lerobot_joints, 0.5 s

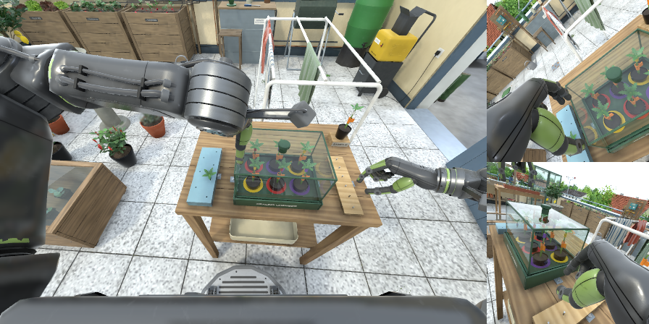R joints 68 99 -92 106 164 -46 -72, 353 -347 121, 2 57 -82, 75 53 39, 10, tips 15 29 124, 15 65 125, 6 43 74, -10 40 66, -21 39 59. L joints 105 21 -84 126 68 -98 96, 386 1 249, 6 1 -100, -99 10 -6, 70, tips 15 -4 124, 24 -89 125, 7 -90 126, -10 -40 66, -22 -39 59. Torso joints 427. Base. Head 0 52. Camera 97 -2 549, 62 0 -78, 0 -100 0
{"right_j1.pos": 68.1, "right_j2.pos": 99.2, "right_j3.pos": -92.2, "right_j4.pos": 105.9, "right_j5.pos": 163.9, "right_j6.pos": -46.4, "right_j7.pos": -72.3, "right_grip.pos": 10, "right_thumb_x.pos": 15.0, "right_thumb_y.pos": 29.3, "right_thumb_z.pos": 124.5, "right_index_x.pos": 15.1, "right_index_y.pos": 64.8, "right_index_z.pos": 125.3, "right_middle_x.pos": 6.5, "right_middle_y.pos": 43.2, "right_middle_z.pos": 74.0, "right_ring_x.pos": -9.8, "right_ring_y.pos": 40.4, "right_ring_z.pos": 66.2, "right_little_x.pos": -21.4, "right_little_y.pos": 39.3, "right_little_z.pos": 59.2, "left_j1.pos": 105.2, "left_j2.pos": 21.0, "left_j3.pos": -83.7, "left_j4.pos": 125.7, "left_j5.pos": 68.4, "left_j6.pos": -97.7, "left_j7.pos": 96.5, "left_grip.pos": 73, "left_thumb_x.pos": 15.1, "left_thumb_y.pos": -4.4, "left_thumb_z.pos": 124.5, "left_index_x.pos": 23.8, "left_index_y.pos": -89.0, "left_index_z.pos": 125.5, "left_middle_x.pos": 6.6, "left_middle_y.pos": -89.6, "left_middle_z.pos": 125.5, "left_ring_x.pos": -9.8, "left_ring_y.pos": -40.3, "left_ring_z.pos": 65.9, "left_little_x.pos": -21.6, "left_little_y.pos": -39.3, "left_little_z.pos": 59.1, "t1.pos": 426.5, "forward.pos": 0.0, "left.pos": 0.0, "turn_left.pos": 0.0, "pan.pos": -0.1, "tilt.pos": 51.5}

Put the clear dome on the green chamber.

{"right_j1.pos": 68.1, "right_j2.pos": 99.1, "right_j3.pos": -92.2, "right_j4.pos": 105.8, "right_j5.pos": 163.9, "right_j6.pos": -46.5, "right_j7.pos": -72.3, "right_grip.pos": 9, "right_thumb_x.pos": 15.1, "right_thumb_y.pos": 28.7, "right_thumb_z.pos": 124.5, "right_index_x.pos": 15.0, "right_index_y.pos": 64.4, "right_index_z.pos": 125.2, "right_middle_x.pos": 6.4, "right_middle_y.pos": 43.3, "right_middle_z.pos": 74.2, "right_ring_x.pos": -9.8, "right_ring_y.pos": 40.4, "right_ring_z.pos": 66.3, "right_little_x.pos": -21.2, "right_little_y.pos": 39.4, "right_little_z.pos": 59.2, "left_j1.pos": 105.1, "left_j2.pos": 24.3, "left_j3.pos": -82.9, "left_j4.pos": 129.2, "left_j5.pos": 69.4, "left_j6.pos": -98.3, "left_j7.pos": 96.4, "left_grip.pos": 73, "left_thumb_x.pos": 15.0, "left_thumb_y.pos": -4.9, "left_thumb_z.pos": 124.5, "left_index_x.pos": 23.6, "left_index_y.pos": -89.9, "left_index_z.pos": 125.3, "left_middle_x.pos": 6.7, "left_middle_y.pos": -89.8, "left_middle_z.pos": 125.6, "left_ring_x.pos": -9.9, "left_ring_y.pos": -40.2, "left_ring_z.pos": 65.7, "left_little_x.pos": -21.4, "left_little_y.pos": -39.4, "left_little_z.pos": 58.8, "t1.pos": 426.5, "forward.pos": 0.1, "left.pos": 0.0, "turn_left.pos": 0.0, "pan.pos": 0.0, "tilt.pos": 51.5}
